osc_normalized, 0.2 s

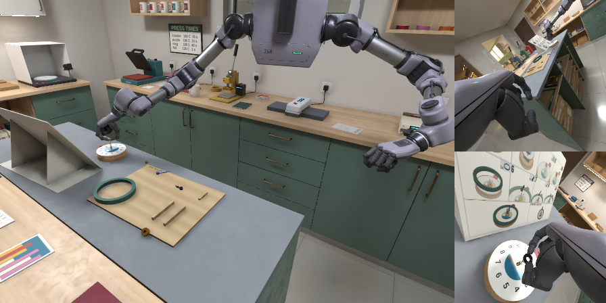R 407 -702 958, 0 0 -100, 35 -94 0, 8, tips 15 29 109, 22 58 110, 5 45 63, -12 43 55, -28 40 51. L 380 381 1023, 14 -31 -94, -40 85 -34, 10, tips 15 -29 108, 22 -64 109, 5 -44 74, -11 -40 66, -27 -38 59. Base. Camera 1225 149 1453, -84 -29 -46, -33 94 2

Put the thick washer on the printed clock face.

[0.005, 0.006, -0.072, -0.003, -0.055, -0.006, 1.00, 0.000, 0.000, 0.000, 0.000, 0.000, 0.000, 0.000, 0.000, 0.000, 0.000, 0.000, 0.000, 0.000, 0.000, 0.000, 0.000, 0.000, 0.000, 0.000, 0.000, 0.000, 0.79, 0.000, 0.000, 0.000, 0.000, 0.000, 0.000, 0.000, 0.000, 0.000, 0.000, 0.000, 0.000, 0.000, 0.000, 0.000, 0.000, 0.000, 0.000]
